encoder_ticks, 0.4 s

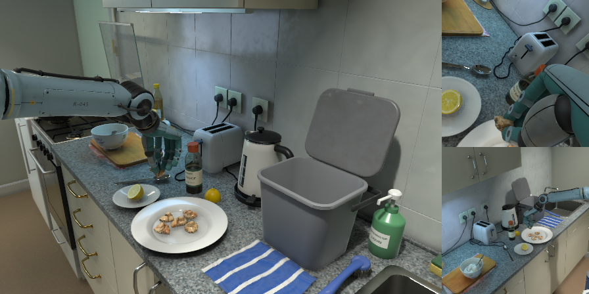R joints -54 -2 12 93 16 41 -23, 575 533 168, -2 2 -100, 36 93 1, 4, tips 17 39 148, 25 61 150, 5 61 149, -15 58 145, -33 60 130. Camera 751 -386 599, 1 93 -38, 100 -1 0
1438,2025,2188,3110,2224,2514,1784,4,17,39,148,25,61,150,5,61,149,-15,58,145,-33,60,130

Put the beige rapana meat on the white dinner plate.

1553,1954,2240,3216,2309,2460,1629,0,19,47,146,24,54,148,5,60,148,-15,58,145,-33,60,130
